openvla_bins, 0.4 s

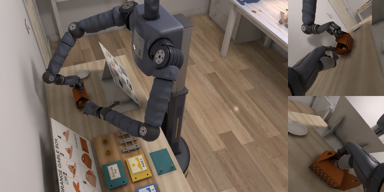R -412 -49 1722, 25 63 74, 80 -56 21, 0, tips 17 42 124, 21 55 126, 4 53 125, -12 50 122, -28 50 109. L -317 98 1626, -31 45 84, 68 72 -13, 0, tips 32 -78 94, 28 -110 121, 5 -40 64, -10 -37 59, -22 -37 54. Base. Camera 1271, -1 -71 -71

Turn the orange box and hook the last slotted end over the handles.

128 128 128 128 128 128 0 128 128 128 128 128 128 128 128 128 128 128 128 128 128 128 120 114 145 128 128 128 0 128 128 128 128 128 128 128 128 128 128 128 128 128 128 128 128 128 128
